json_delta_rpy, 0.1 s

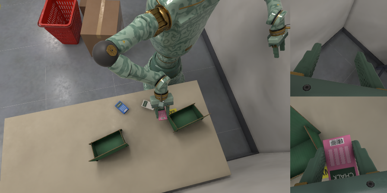R 389 -420 142, 52 -26 -82, -46 -89 -1, 45. L 525 332 217, 69 10 -72, 15 -99 0, 58. Base. Camera 499 -638 1010, -27 23 -94, 61 79 1

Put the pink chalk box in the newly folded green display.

{"right": {"grip": 0.38}, "base": {"forward": -3.7, "left": 8.8, "turn_left": 2.9}}
